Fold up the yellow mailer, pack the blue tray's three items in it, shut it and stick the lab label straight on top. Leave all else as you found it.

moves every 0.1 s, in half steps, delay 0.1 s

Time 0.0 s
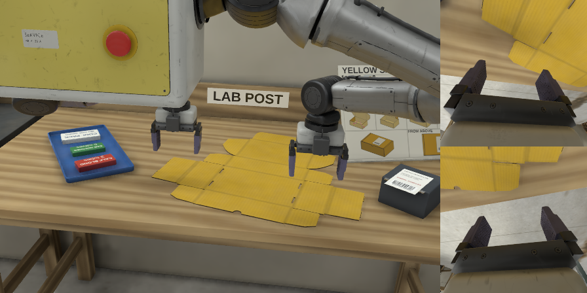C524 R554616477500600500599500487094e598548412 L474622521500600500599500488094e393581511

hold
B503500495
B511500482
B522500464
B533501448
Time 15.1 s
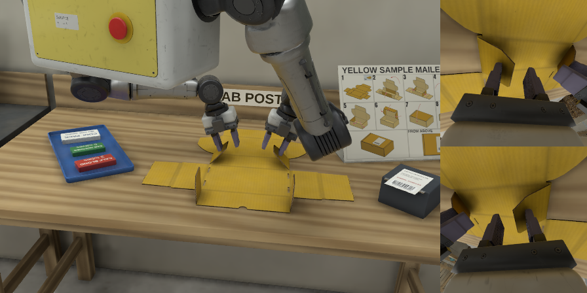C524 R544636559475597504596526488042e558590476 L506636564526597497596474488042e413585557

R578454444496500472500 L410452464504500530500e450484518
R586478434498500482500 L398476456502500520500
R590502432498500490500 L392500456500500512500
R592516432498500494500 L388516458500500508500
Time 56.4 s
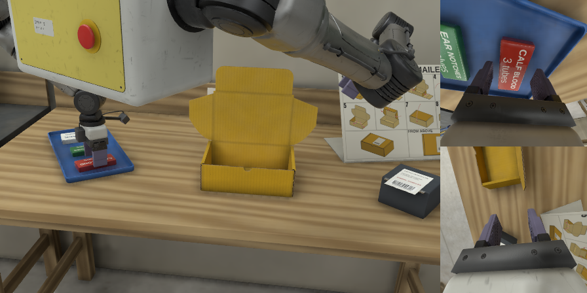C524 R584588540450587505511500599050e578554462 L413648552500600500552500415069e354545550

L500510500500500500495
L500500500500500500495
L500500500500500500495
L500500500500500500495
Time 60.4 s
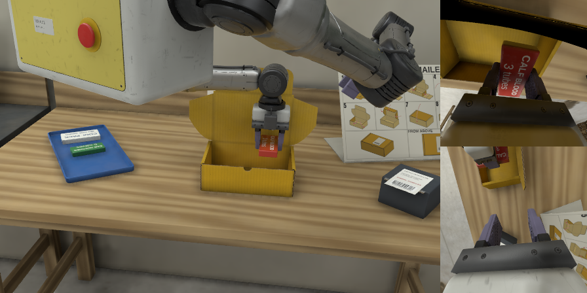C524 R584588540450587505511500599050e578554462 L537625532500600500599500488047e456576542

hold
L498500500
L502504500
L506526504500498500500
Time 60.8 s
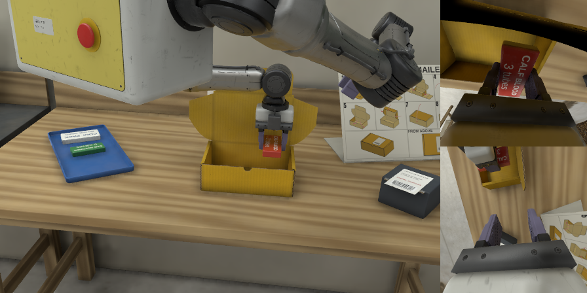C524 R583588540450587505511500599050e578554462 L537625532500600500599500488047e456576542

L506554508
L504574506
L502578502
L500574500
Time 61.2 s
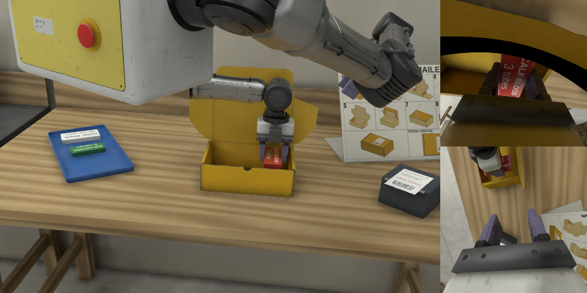C524 R583588540450587505511500599050e578554462 L538638533500600500599500489047e458579538

L500564500
L500548502
L500534500500500500510
L500516500
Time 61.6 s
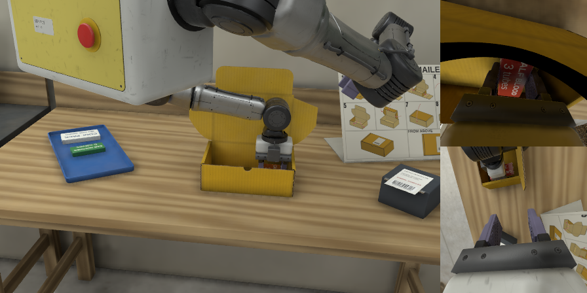C524 R583588540450587505511500599050e578554462 L538649533500600500599500489047e459581533

L500506500
hold
hold
hold
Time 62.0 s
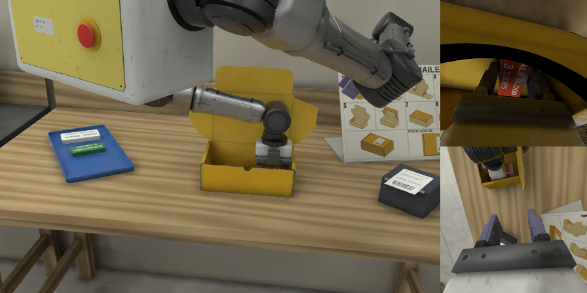C524 R583588540450587505511500599050e578554462 L538650533500600500599500489057e460581533

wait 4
L500498502
hold
hold
hold
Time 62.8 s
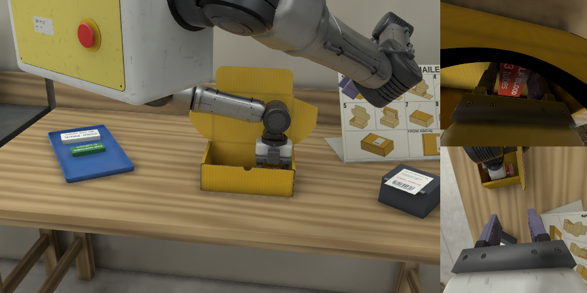C524 R583588540450587505511500599050e578554462 L538650534500600500599500489057e460581533

L500476500e494494516
L500448498e490488528
L500416498
L498400494500500500511
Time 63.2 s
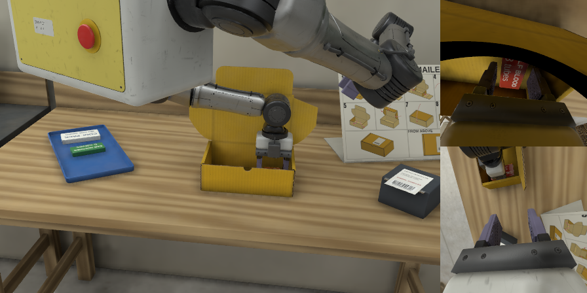C524 R583588540450587505511500599050e578554462 L538640533500600500599500489057e458579537

L484392494500502500500
L464402496500506500500
L426438504500514500500
L396476508500520502500e406502548
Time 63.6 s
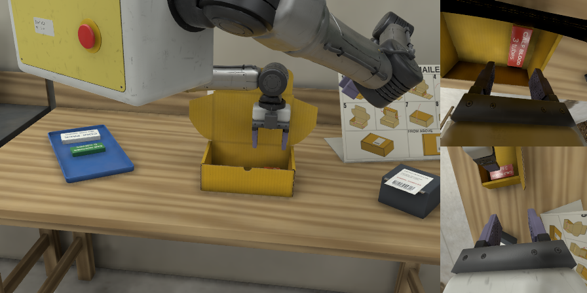C524 R584587540450587505511500599050e578554462 L531621533501600501599499485068e450577545

L378500510498524502500e388502546
L376506512498524502500e384500540
L376508512498524502500e382498534
L376508512500524502500e382490528
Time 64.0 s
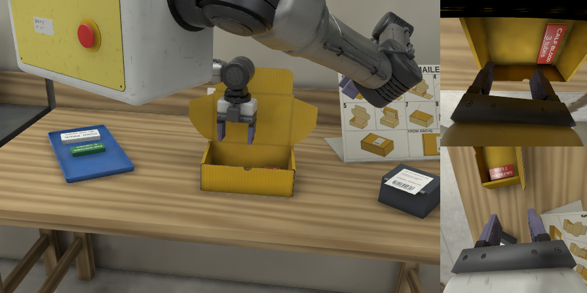C524 R583588540450587505511500599050e578554462 L506621535500600500595500468068e427577554

L378506514500524500500e380482524
L378506518500524500500e380474520
L380508522498524500500e382466516
L382510528498524502500
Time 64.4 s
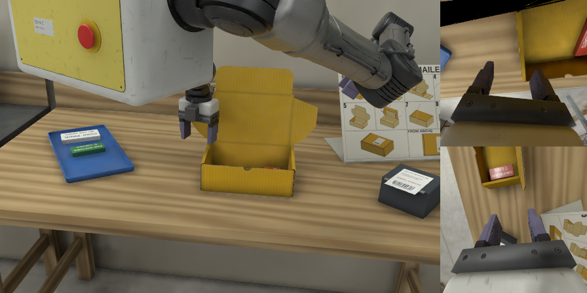C524 R583588540450587505511500599050e578554462 L482622538501600500588500453068e402572558

L384512534500522502500
L386512538500522502500
L388512542500522500500
L388512546500522500500
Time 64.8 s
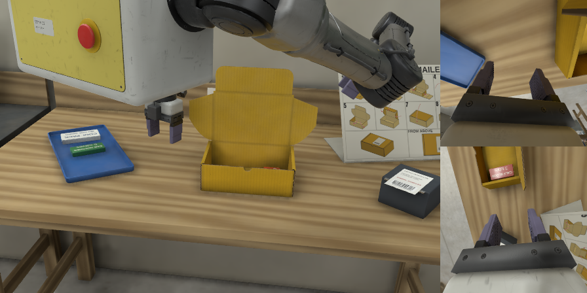C524 R583588540450587505511500599050e578554462 L458625546500600500579500439068e379561558

L390514550500522500500
L390514548500522500500
L390514550500522500500
L390514548500522500500
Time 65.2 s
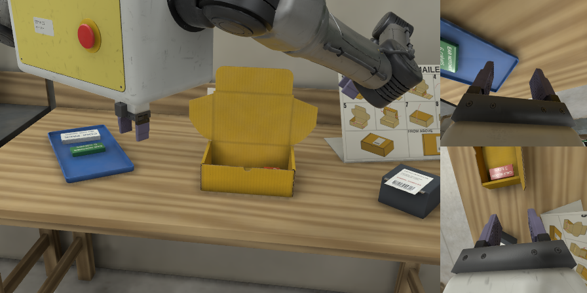C524 R583588540450587505511500599050e578554462 L435627556500600500569500427068e361547555

L390514550500522500500
L390514548500522500500
L390512548500522500500
L392512548500522502500
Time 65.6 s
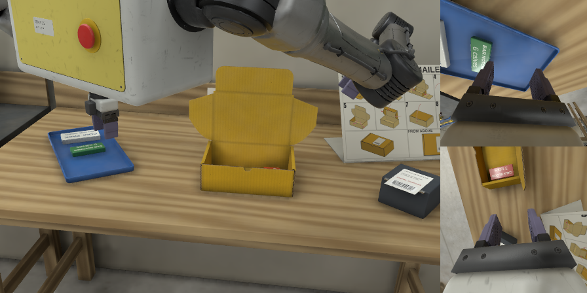C524 R583588540450587505511500599050e578554462 L413630566500600500556500417068e350533551

L402512544500520502500
L420510536500518500500
L452506520
hold
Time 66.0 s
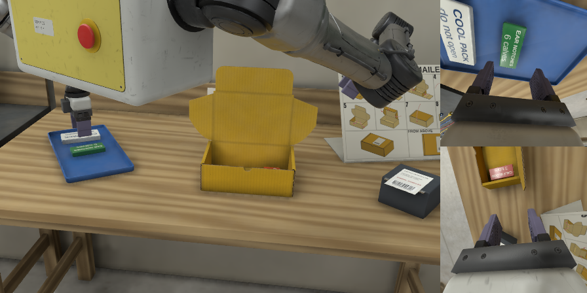C524 R583588540450587505511500599050e578554462 L396632573500600500546500411068e346526548

hold
L502500500
L502504502
L512522506
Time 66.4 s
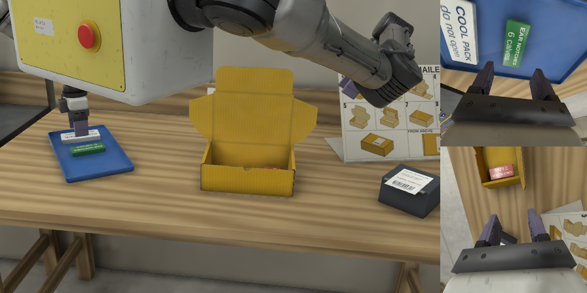C524 R583588540450587505511500599050e578554462 L396632573500600500546500411068e346527548

L524544510
L528558510500502500500
L522560508500502500495e530550514
L510556504
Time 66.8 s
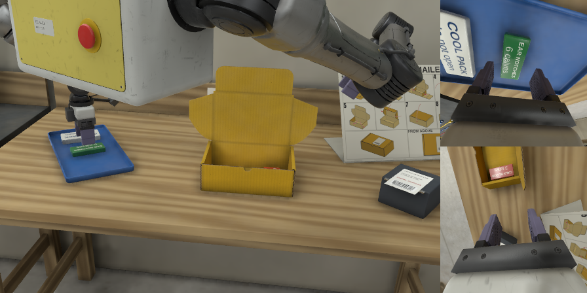C524 R583588540450587505511500599050e578554462 L401643575500600500545500411068e351536551

L504548504
L500530500
L500512500502500500495
L500500500
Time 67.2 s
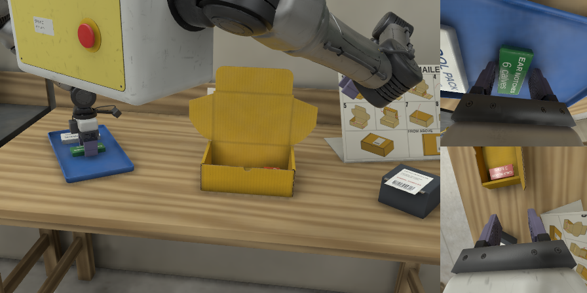C524 R583588540450587505511500599050e578554462 L401650575500600500545500411058e354541551

L500498500500500500495
hold
L500500500500500500495
hold
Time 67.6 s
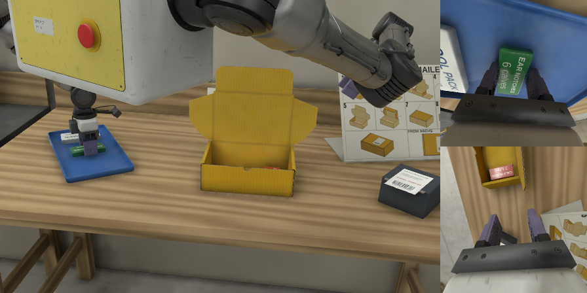C524 R583588540450587505511500599050e578554462 L401649575500600500545500411048e354541551

L500500500500500500495
hold
L500500500500500500495
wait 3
L500462500
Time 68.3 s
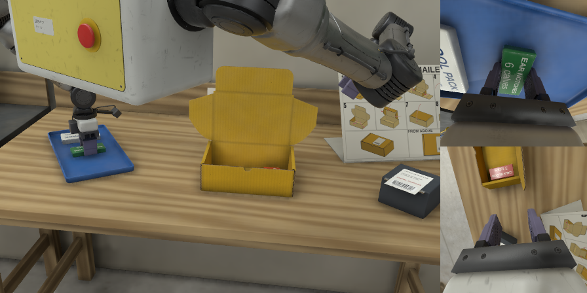C524 R583588540450587505511500599050e578554462 L401649575500600500545500411044e354541551

L502424500
L512396496500496500500
L530396486498492500500
L564420468498486500500
